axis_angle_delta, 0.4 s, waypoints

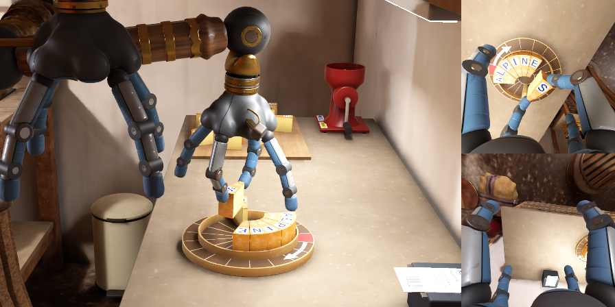R 757 -201 310, 0 0 -100, 0 100 0, 195, tips 0 -110 179, 109 0 179, 0 109 179, -109 0 179. L 654 200 137, -8 0 -100, 18 -98 -1, 55, tips 0 38 178, 115 0 177, 0 -37 179, -115 0 177. Base. Camera 1370 -680 573, -60 73 -31, 77 64 1

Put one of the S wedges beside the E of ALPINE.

right position: 0.0 0.1 0.0; rotation: -0.54 -0.84 -0.08 0.1; ring: 0.0 0.0 0.0
left position: 0.7 -1.5 -1.2; rotation: -0.74 -0.61 -0.29 0.6; gripper: 4.1; thumb: 0.0 -0.7 -0.2; index: 0.0 0.0 0.0; middle: 0.0 1.2 -0.4; ring: 0.0 0.0 0.0
base: 0.0 0.0 0.0
